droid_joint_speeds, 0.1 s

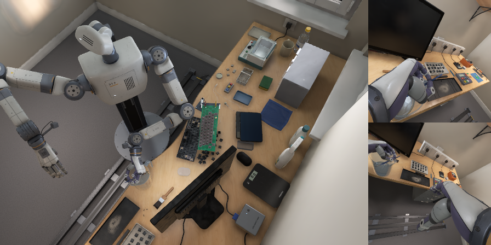R joints 47 128 -48 133 105 -41 12, 349 -428 324, 0 0 -100, 100 8 0, 96, tips 15 -12 123, 21 106 124, 4 106 125, -13 107 122, -28 104 102. L joints 45 8 -77 100 -13 -65 138, 536 -181 169, 36 -80 -47, -91 -41 0, 0, tips 18 -38 106, 19 -52 108, 7 -45 62, -10 -43 56, -22 -42 51. Torso joints 679. Base. Camera 1024 -62 1568, -42 18 -89, 46 89 -3

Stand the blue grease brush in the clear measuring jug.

[0.00, 0.00, 0.00, 0.00, 0.00, 0.00, 0.00, 0.00, 0.000, 0.000, 0.000, 0.000, 0.000, 0.000, 0.000, 0.000, 0.000, 0.000, 0.000, 0.000, 0.000, 0.000, 0.000, 0.00, 0.00, 0.00, 0.00, 0.00, 0.00, 0.00, 0.99, 0.000, 0.000, 0.000, 0.000, 0.000, 0.000, 0.000, 0.000, 0.000, 0.000, 0.000, 0.000, 0.000, 0.000, 0.000, 0.000, 0.000, 0.000, 0.00]
